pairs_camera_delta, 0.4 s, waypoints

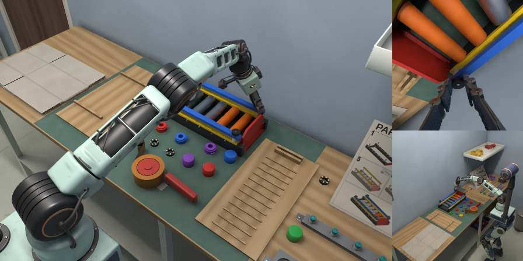R 229 -95 1257, 40 54 74, -35 -66 67, 27. Base. Camera 924, 2 -71 -70

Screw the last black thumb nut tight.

position x=+2 y=-2 z=+0 rotation rx=+0.4 ry=+6.3 rz=+5.5 grip=-27 | base forward=+0 left=+0 turn_left=+0.0
